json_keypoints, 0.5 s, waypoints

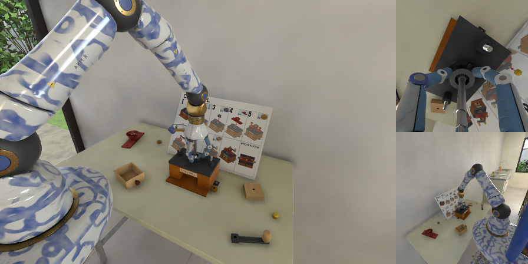R 520 -130 109, -1 0 -100, 100 9 -1, 44, tips 0 -30 146, 26 15 146, -26 15 146. Base. Camera 7 -428 530, 77 43 -47, 50 -86 3
{"arm": {"points": [521.2, -129.9, 228.6, 488.3, -132.8, 108.9, 551.7, -127.2, 108.3], "thumb": [0.0, -29.6, 146.2], "index": [26.1, 15.2, 145.8], "middle": [-25.9, 14.7, 145.8]}, "base": [0.0, 0.0, 0.000]}

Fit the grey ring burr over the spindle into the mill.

{"arm": {"points": [520.6, -130.5, 229.7, 482.6, -133.8, 110.1, 556.2, -127.4, 109.3], "thumb": [0.0, -35.8, 146.4], "index": [30.9, 18.2, 146.1], "middle": [-30.8, 17.9, 146.1]}, "base": [0.0, -0.1, 0.000]}
